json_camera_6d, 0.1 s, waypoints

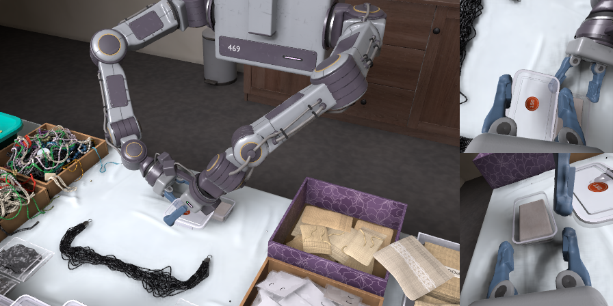R -90 110 1074, 80 59 -9, -45 51 -73, 72. L -109 121 983, -57 47 67, 44 -52 73, 68. Base. Camera 714, -1 -83 -56
{"right": {"position": [-0.090, 0.110, 1.074], "rotation": [0.386, -0.630, -0.674, -0.455, 0.506, -0.733], "gripper": 0.072}, "left": {"position": [-0.109, 0.121, 0.983], "rotation": [-0.693, -0.716, -0.086, 0.442, -0.515, 0.734], "gripper": 0.068}, "base": [0.000, 0.000, 0.000]}

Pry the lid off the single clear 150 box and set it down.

{"right": {"position": [-0.130, 0.083, 1.079], "rotation": [0.386, -0.559, -0.734, -0.537, 0.511, -0.671], "gripper": 0.036}, "left": {"position": [-0.128, 0.156, 0.976], "rotation": [-0.730, -0.650, -0.210, 0.259, -0.547, 0.796], "gripper": 0.059}, "base": [0.000, 0.000, 0.000]}
